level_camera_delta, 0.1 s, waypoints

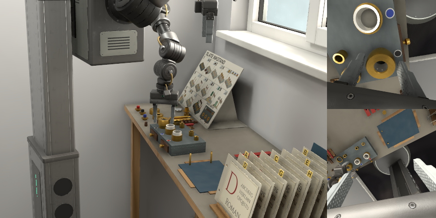R 151 244 1580, 0 100 0, 2 0 -100, 110. L 17 626 1829, 0 100 0, -99 0 13, 58. Base. Camera 701, 1 30 95, 100 -3 0

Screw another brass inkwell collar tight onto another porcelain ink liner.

R500500500500500501500 L500483503 B500500500
